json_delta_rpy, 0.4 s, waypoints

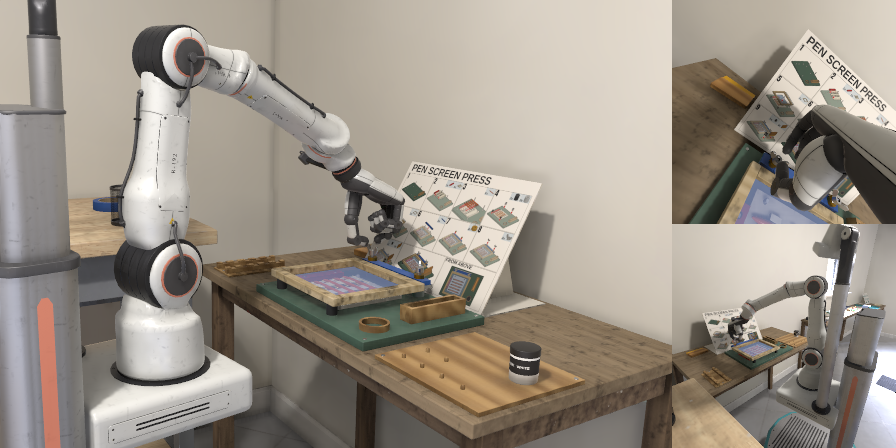R 621 58 83, 4 -2 -100, 99 -13 5, 6, tips 24 47 155, 25 87 157, 9 61 102, -14 56 90, -30 56 83. Base. Camera -494 -1095 455, 64 74 -20, 76 -65 3

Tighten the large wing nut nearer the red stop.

{"arm": {"position": {"x": -42.7, "y": 6.0, "z": 25.4}, "rotation": {"roll": 0.0, "pitch": 0.1, "yaw": 0.0}, "thumb": {"thumb_x": -0.1, "thumb_y": 0.1, "thumb_z": 0.0}, "index": {"index_x": -0.1, "index_y": -0.3, "index_z": -0.2}, "middle": {"middle_x": 0.0, "middle_y": 0.2, "middle_z": 4.1}, "ring": {"ring_x": 0.0, "ring_y": 0.6, "ring_z": 4.1}, "little": {"little_x": -0.2, "little_y": -0.1, "little_z": 1.8}}, "base": {"forward": -0.2, "left": 0.0, "turn_left": 0.0}}
